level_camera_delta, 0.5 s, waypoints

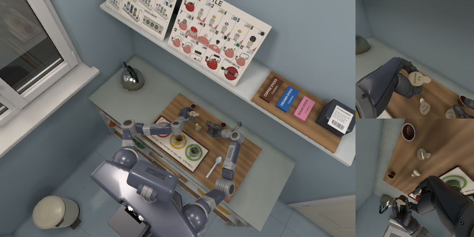R 278 1348 597, -78 2 63, 2 100 -2, 13, tips 15 27 124, 15 67 125, 7 43 74, -10 40 66, -21 39 60. L 178 1367 672, 67 70 23, 27 6 -96, 31, tips 14 -21 124, 23 -68 126, 6 -68 125, -10 -43 56, -22 -41 51. Base. Camera 2347, 5 91 42, 100 -5 0

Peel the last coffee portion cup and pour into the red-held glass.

R489501517502497502501t500500500i500500500m500500500r500500499l500500500 L507494483500499500485t503476494i499512497m500511496r500500500l500500500 B500500500
